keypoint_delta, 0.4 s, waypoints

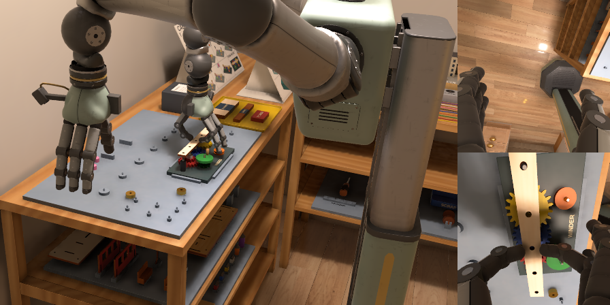R -49 728 1586, 2 100 -1, 94 -2 -33, 17, tips 0 -20 130, 23 77 145, 0 15 131, -23 79 145. L -209 480 931, 0 100 0, 21 0 98, 126, tips 0 76 145, 23 -74 147, 0 -74 147, -23 -74 147. Base. Camera 806, 3 43 90, 100 -6 0

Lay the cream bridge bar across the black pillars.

R500509500514499495487500505t500509496i500500500m500486492r500500500 L500500500500500500500500500 B500500500
